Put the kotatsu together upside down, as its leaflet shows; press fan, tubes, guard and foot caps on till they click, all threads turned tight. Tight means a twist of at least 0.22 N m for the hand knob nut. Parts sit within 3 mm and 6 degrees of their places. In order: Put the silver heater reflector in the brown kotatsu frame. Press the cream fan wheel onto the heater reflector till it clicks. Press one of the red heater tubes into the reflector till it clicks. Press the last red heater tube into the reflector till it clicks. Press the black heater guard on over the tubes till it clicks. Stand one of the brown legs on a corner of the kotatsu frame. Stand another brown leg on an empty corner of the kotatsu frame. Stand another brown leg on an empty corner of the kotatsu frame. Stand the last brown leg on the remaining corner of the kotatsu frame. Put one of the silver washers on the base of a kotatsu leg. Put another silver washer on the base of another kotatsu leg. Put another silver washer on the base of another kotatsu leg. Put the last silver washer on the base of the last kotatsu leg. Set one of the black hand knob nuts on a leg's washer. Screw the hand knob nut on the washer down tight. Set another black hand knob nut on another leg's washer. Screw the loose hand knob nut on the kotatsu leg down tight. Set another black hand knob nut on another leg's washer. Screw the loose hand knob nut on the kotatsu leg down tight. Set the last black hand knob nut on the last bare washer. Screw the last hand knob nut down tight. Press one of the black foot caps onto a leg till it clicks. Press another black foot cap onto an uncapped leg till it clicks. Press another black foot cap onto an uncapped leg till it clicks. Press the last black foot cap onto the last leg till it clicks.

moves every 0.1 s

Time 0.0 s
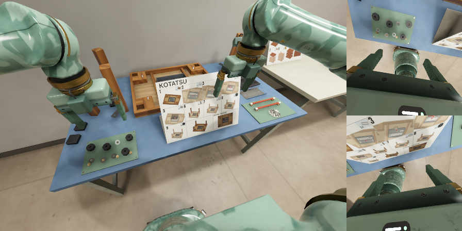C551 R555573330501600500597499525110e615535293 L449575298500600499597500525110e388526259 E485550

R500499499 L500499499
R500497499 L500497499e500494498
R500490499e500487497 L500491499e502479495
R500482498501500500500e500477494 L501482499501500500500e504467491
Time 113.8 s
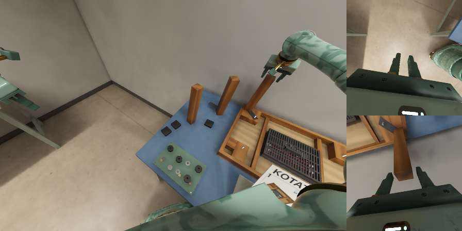C551 R634591383529589535421501562062e618544291 L378577317490598518586518453021e370537237 E485550

R494447493
R494440496
R485445495
R471457492
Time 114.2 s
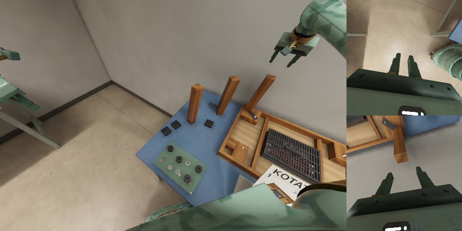C551 R629567380529589535422500562062e619538291 L378577317490598518586518453021e370537237 E485550

R454479488
R441497485e501497498
R434509482e498498503
R433512482
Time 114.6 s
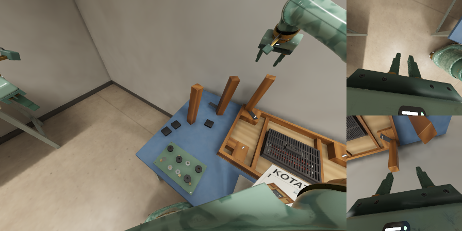C551 R605566374529589536422500562062e619536290 L378577317490598518586518453021e370537237 E485550

R433513485
R436513490498501501500
R441513505497504502500
R448512521496507503500
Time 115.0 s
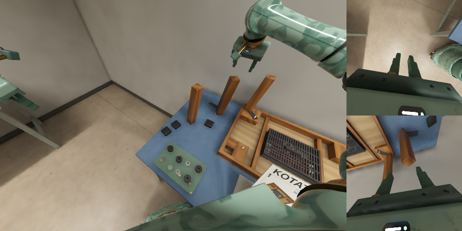C551 R580571374529590533424500565062e611536298 L378576317490598518586518453021e370537237 E485550

R450511523496509504500
R449509515496509504504
R444507495497509504500
R440506478498508503500
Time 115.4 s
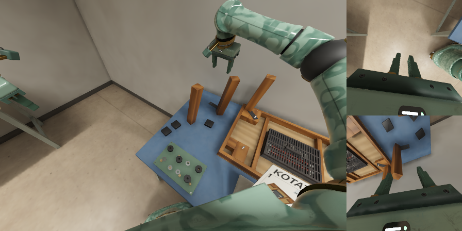C551 R561575378528593525432501574066e593534309 L378577317490598518586518453021e370537237 E485550

R439505469498507503500
R440506468497507503504
R447507472497507503500
R459508478498505503500
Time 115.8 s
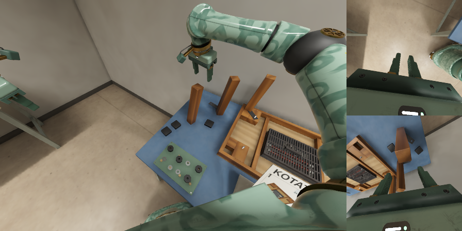C551 R535578365526595519441500581070e582531313 L378577317490598518586518453021e371537237 E485550

R476515486499503502500
R491522494
R499517499
hold
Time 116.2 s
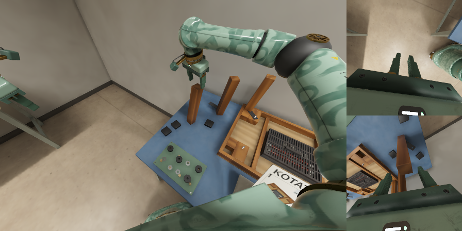C551 R531585362526595518443500582070e578534314 L378577317490598518586518453021e370537237 E485550

hold
hold
hold
hold
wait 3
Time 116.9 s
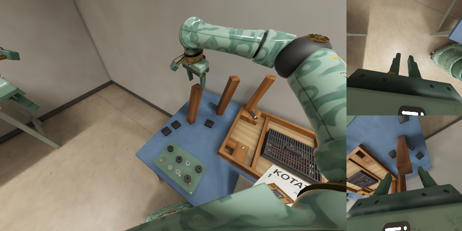C551 R531585363525595518442500582070e578534314 L378577317490598518586518453021e370537237 E485550

hold
hold
R501500500
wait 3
R502507501
R504515503500499500500
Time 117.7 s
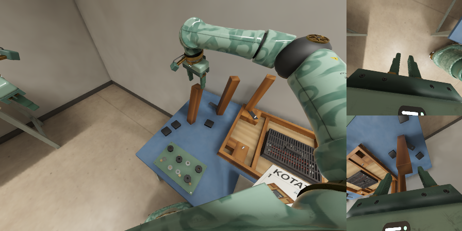C551 R531586363525595518442500582070e579535315 L378577317490598518586518453021e370537237 E485550

R506523506
R507527507500499501500e503514500
R507528506
R506524504
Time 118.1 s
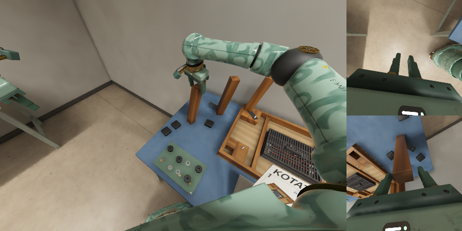C551 R533595365525595518441500581070e580540314 L378577317490598518586518453021e370537237 E485550

R505520503
R504514503
R503507501
R501502500
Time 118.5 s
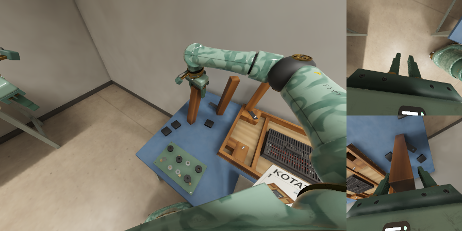C551 R535603367525595518441500581070e580544314 L378577317490598518586518453021e370537237 E485550

R500500499
hold
R500499499500500500460
R500499499500500500460
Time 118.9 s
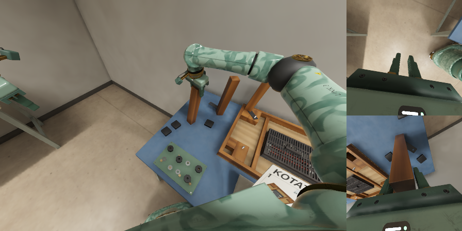C551 R535603367524595518441500581044e580544314 L378577317490598518586518453021e370537237 E485550

R500499499500500500460
R500499500500500500490
R500499500500500500490
R500499500500500500490
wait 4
R500492499
R500483499
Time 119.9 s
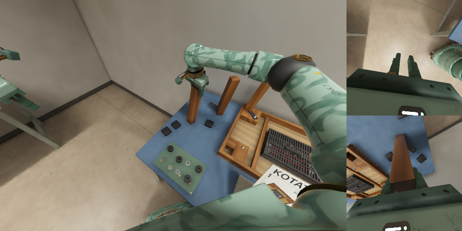C551 R535602367525595518441500581044e580544314 L378577317490598518586518453021e370537237 E485550

R500468499
R501455498
R506452491501505500500
R514458482501511500500
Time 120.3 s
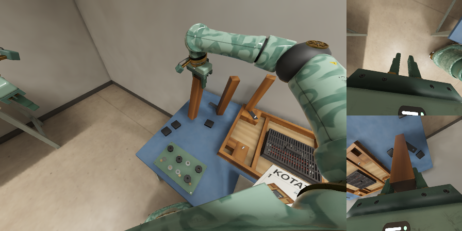C551 R536587365525595517443500582044e582535314 L378577317490598518586518453021e370537237 E485550

R527474466500521500500
R537488453500530500500
R543497444500535500500
R544498441499537500500
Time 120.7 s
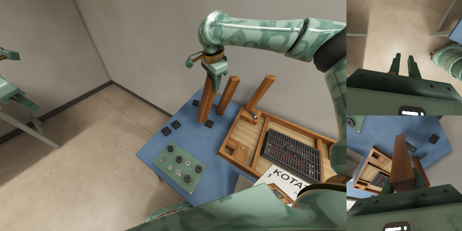C551 R547581351529595510471499596044e596526307 L378577317490598518586518453021e370537237 E485550

R545498439498538500500
R544499439498538500500
R543499439499538500500
R541499442499536500500
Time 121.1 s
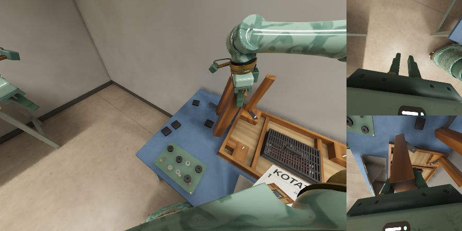C551 R568581324529595491529500596044e614522292 L378577317490598518586518453021e370537237 E485550

R534501451499531500500
R525505463499523500500
R514514478499514500500
R506521490
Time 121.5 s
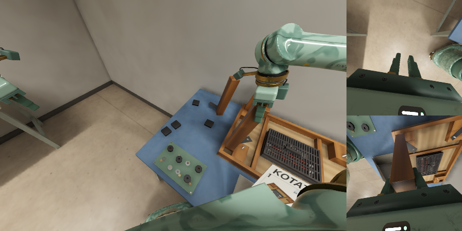C551 R578584308525595482560500580044e626528279 L378577317490598518586518453021e370537237 E485550

R501516497
hold
hold
R500498499
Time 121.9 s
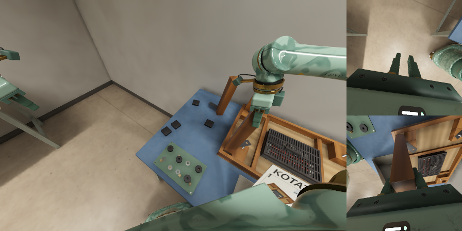C551 R579588307524595481560500580044e626530279 L378577317490598518586518453021e370537237 E485550

hold
hold
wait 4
R500502498501501500500
R501505496
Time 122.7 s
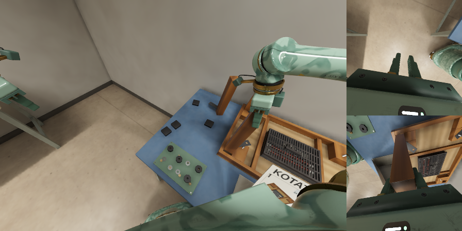C551 R579589307524595482561500579044e627530278 L378577317490598518586518453021e370537237 E485550

R501507496501501500500
R501507497
R500507499
R500507499
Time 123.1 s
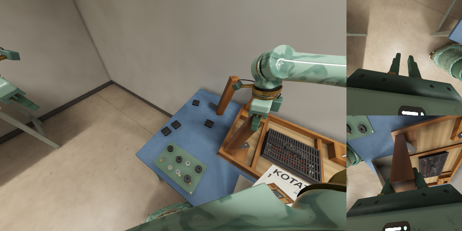C551 R579592306524595482561499579044e627532278 L378577317490598518586518453021e370537237 E485550

R500504500
hold
hold
R500502499
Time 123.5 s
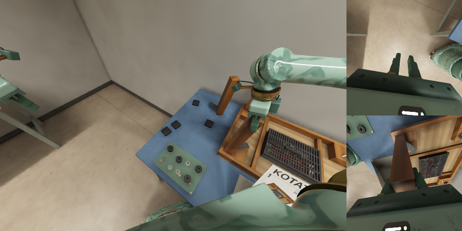C551 R579593306524595482561499579044e627532278 L378577317490598518586518453021e370537237 E485550

R500507500
R500512500
R500514500500500500504
R500513499
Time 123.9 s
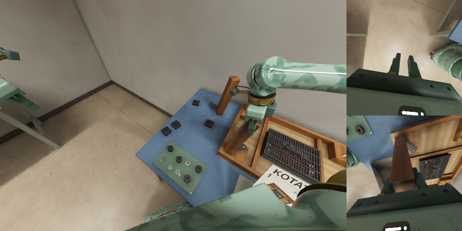C551 R579599306524595482561500579044e627534279 L378577317490598518586518453021e370537237 E485550

R500509499
R500504500
R500501500
hold
hold
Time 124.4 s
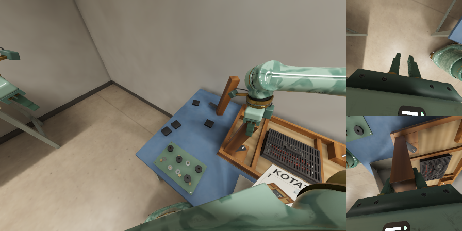C551 R579601306524595482561499579044e627534279 L378577317490598518586518453021e370537237 E485550

R501502500501500500518
hold
R500501499
hold
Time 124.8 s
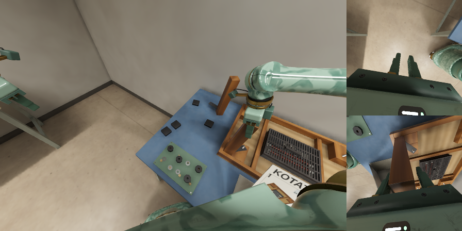C551 R579601306524595483561499579062e627534279 L378577317490598518586518453021e370537237 E485550

hold
hold
R499494501
R497488502
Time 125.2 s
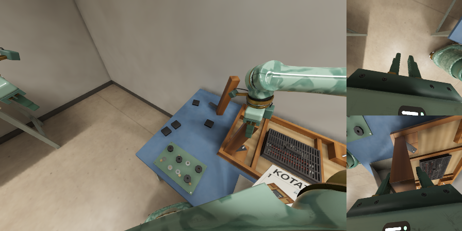C551 R579600306524596483561499579062e627534279 L378577317490598518586518453021e370537237 E485550

R495478504
R493471505499501500500
R493470505
R494474504
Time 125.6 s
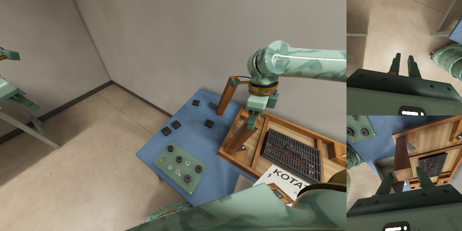C551 R576589308524595482562499579062e625530281 L378577317490598518586518453021e370537237 E485550

R496473505500499500500
R499472511500497500500
R502482527499493499500
R504494546498489497503
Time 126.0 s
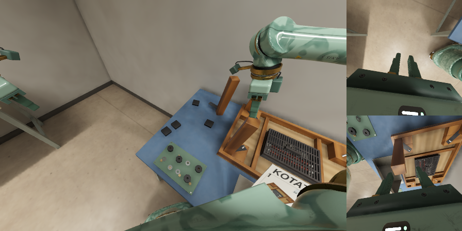C551 R576580317526595483557499583062e623525284 L378577317490598518586518453021e370537237 E485550

R506502562497486496500
R506503570498484496500
R507503573499482496500
R507503574500482496503
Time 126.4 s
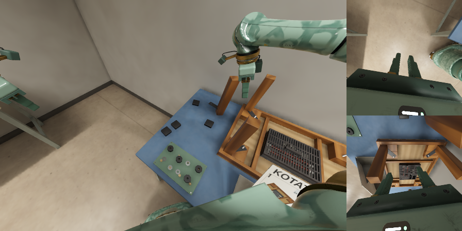C551 R579581345535593485536501593068e610524297 L378577317490598518586518453021e370537237 E485550

R507503575500482495500
R507503574501482495500
R507503569501483496500
R506503561502485496500
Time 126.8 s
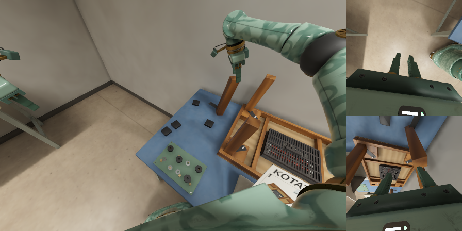C551 R582582374542590492514502599068e590531310 L378577317490598518586518453021e370537237 E485550

R505508542502489496500
R503512524502493497503
R502509511
hold
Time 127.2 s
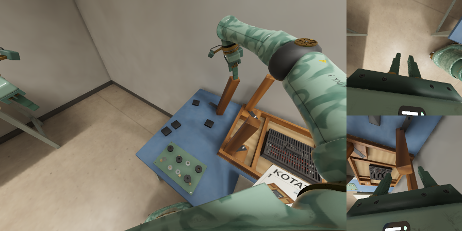C551 R582586384545589497506501600071e576536315 L378577317490598518586518453021e370537237 E485550

hold
hold
hold
hold
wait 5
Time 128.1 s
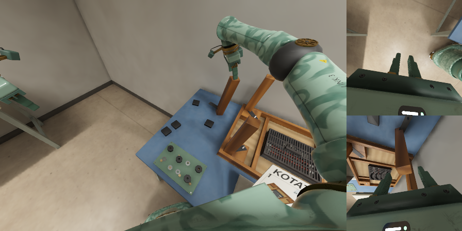C551 R583586384545589498506500600071e577536315 L378577317490598518586518453021e370537237 E485550

R504507499
R507514499500499500500
R511522499
R512525500
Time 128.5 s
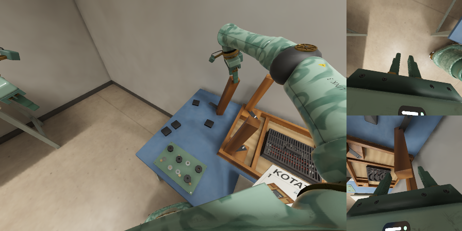C551 R586593384545589498505500600071e579539315 L378577317490598518586518453021e370537237 E485550

R513525499
R512522499
R510518499
R507513499
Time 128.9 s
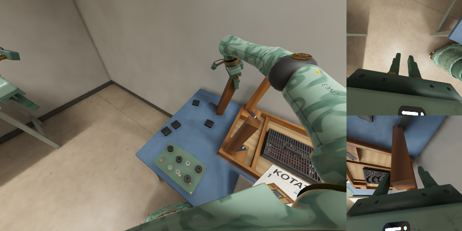C551 R590602383545589498505500600071e580544314 L378577317490598518586518453021e370537237 E485550

R504507499
hold
hold
R500499500500500500460
R500499500500500500460
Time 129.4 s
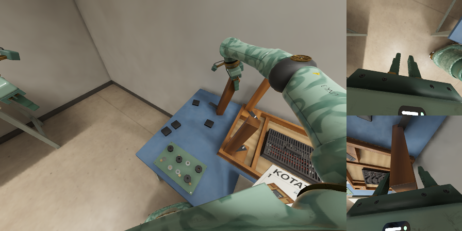C551 R591603383545589498505500600071e581545314 L378577317490598518586518453021e370537237 E485550

R500500500500500500460
R500500499500500500460
R500500499500500500490
R501500499500500500490
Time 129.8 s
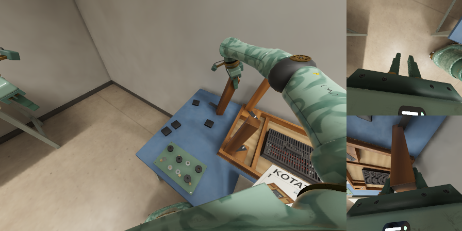C551 R591603384545589498505500600044e581545314 L378577317490598518586518453021e370537237 E485550

R501500500500500500490
hold
hold
R500500499
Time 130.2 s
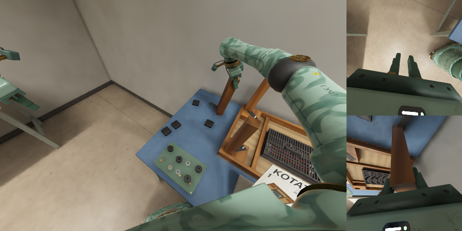C551 R591603384545589498505500600044e581545314 L378577317490598518586518453021e370537237 E485550

hold
hold
hold
R500492500
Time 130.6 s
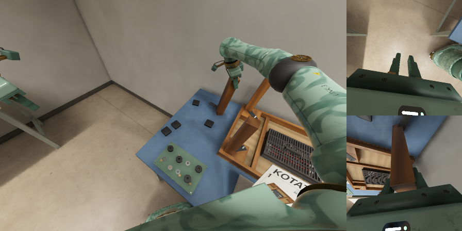C551 R591603383545589498505500600044e581545314 L378577317490598518586518453021e370537237 E485550

R500482500
R500464500
R500451499500500500500
R500451499
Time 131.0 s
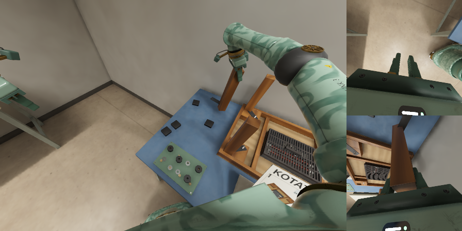C551 R591588383545589497504501600044e582539314 L378577317490598518586518453021e370537237 E485550

R499461500e497479498
R500478500
R500490500
hold
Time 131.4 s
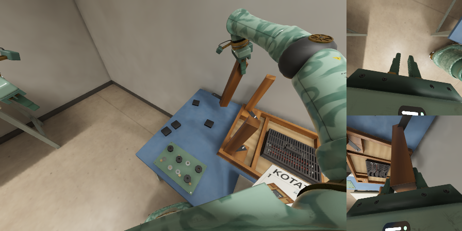C551 R591581384545589497505500600044e581534314 L378577317490598518586518453021e370537237 E485550

hold
hold
B496497499
B490491497
B482484495
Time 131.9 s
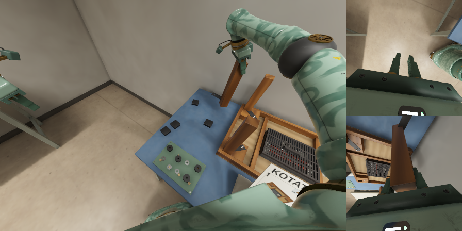C551 R591581384546589497505501600044e581534313 L379577317490598518586517453021e371537236 E485550

B475478493
B469473492
B464470491
B460467490
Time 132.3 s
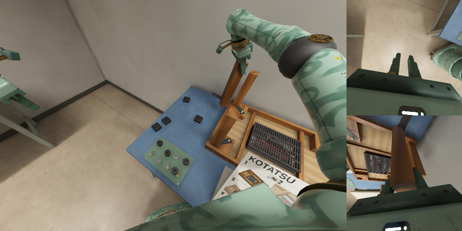C551 R591581384545589497505500600044e581534314 L378577317490598518586518453021e370537237 E485550

B457464488
B456463488
B458464489
B460466490
